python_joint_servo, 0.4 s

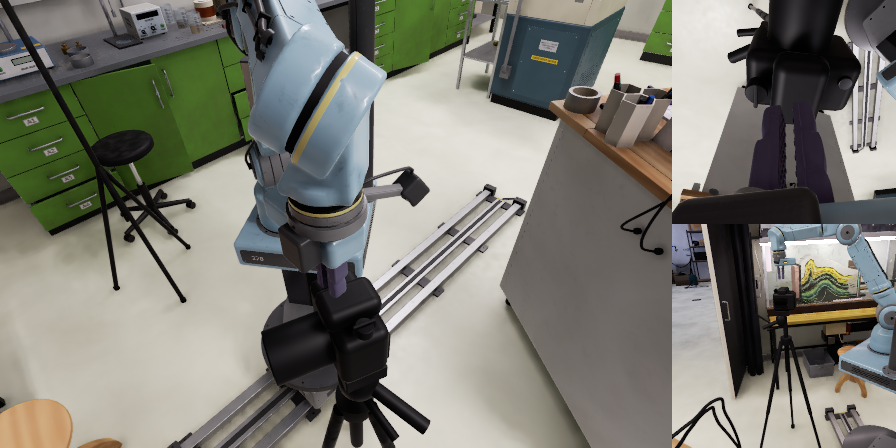R joints -31 24 -6 71 -30 102 31, 530 241 1257, 0 0 -100, -61 -80 0, 7. Torso joints 575. Base. Camera 772 310 1565, -72 -18 -67, -20 98 -6
arm.servo_j([-0.541, 0.427, -0.107, 1.236, -0.515, 1.789, 0.533])
arm.gripper.move(0.007)
torso.move(0.575)
base.move(0.000, 0.000, 0.000)

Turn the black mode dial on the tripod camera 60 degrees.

arm.servo_j([-0.611, 0.494, -0.151, 1.165, -0.495, 1.803, 0.818])
arm.gripper.move(0.008)
